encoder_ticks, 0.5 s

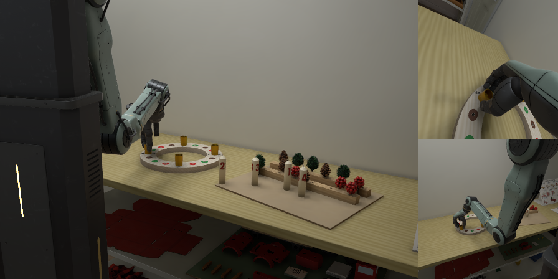R joints 0 10 99 19 -78 -31, 617 82 56, 0 -1 -100, 84 54 0, 33, tips 19 30 149, 31 83 150, 9 82 149, -13 48 80. Torso joints 647. Base. Camera -813 -559 506, 93 26 -26, 27 -96 1
2047,2163,3179,2264,1165,1693,33,19,30,149,31,83,150,9,82,149,-13,48,80,647,0,0,2048

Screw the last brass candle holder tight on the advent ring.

2103,2296,2987,2465,967,1221,30,19,32,149,31,80,150,9,80,150,-13,49,80,647,0,0,2048
